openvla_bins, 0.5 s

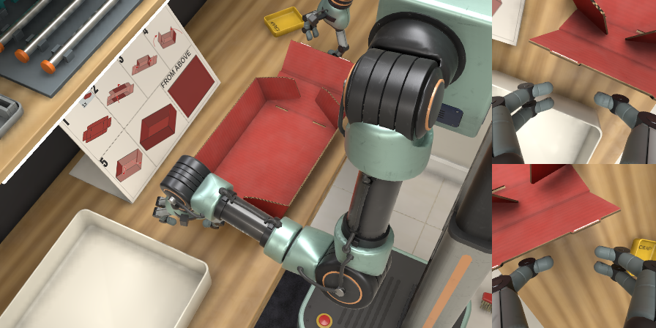R 192 -303 1533, -19 55 81, -62 -71 34, 53, tips 0 -36 133, 12 34 134, -12 34 134. L -116 119 1249, -6 38 92, 98 20 -2, 52, tips 0 35 133, 12 -35 134, -12 -34 134. Base. Camera 1202, -5 -56 -82

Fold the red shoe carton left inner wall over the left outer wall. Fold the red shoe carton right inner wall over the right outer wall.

108 148 99 80 176 196 107 128 128 128 128 128 128 128 128 128 150 101 141 149 121 22 106 128 128 128 128 128 128 128 128 128 128 128 128
